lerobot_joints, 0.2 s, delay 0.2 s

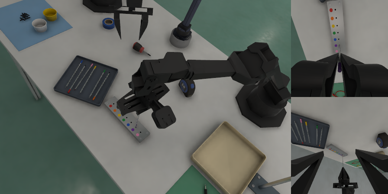R joints 63 2 106 -17 40 28, 307 -72 170, 41 40 -82, -70 71 -1, 66. L joints 36 45 38 0 98 109, 506 146 132, -1 0 -100, -96 29 1, 4. Camera 785 295 713, -48 -25 -84, -63 77 14
{"right_j1.pos": 62.8, "right_j2.pos": 1.8, "right_j3.pos": 105.6, "right_j4.pos": -16.7, "right_j5.pos": 40.0, "right_j6.pos": 27.6, "right_grip.pos": 100, "left_j1.pos": 35.9, "left_j2.pos": 45.1, "left_j3.pos": 37.7, "left_j4.pos": 0.3, "left_j5.pos": 97.5, "left_j6.pos": 109.0, "left_grip.pos": 6}

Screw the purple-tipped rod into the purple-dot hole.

{"right_j1.pos": 62.8, "right_j2.pos": 1.8, "right_j3.pos": 105.6, "right_j4.pos": -16.7, "right_j5.pos": 40.0, "right_j6.pos": 27.6, "right_grip.pos": 100, "left_j1.pos": 36.1, "left_j2.pos": 45.4, "left_j3.pos": 37.1, "left_j4.pos": -0.1, "left_j5.pos": 97.9, "left_j6.pos": 61.7, "left_grip.pos": 0}
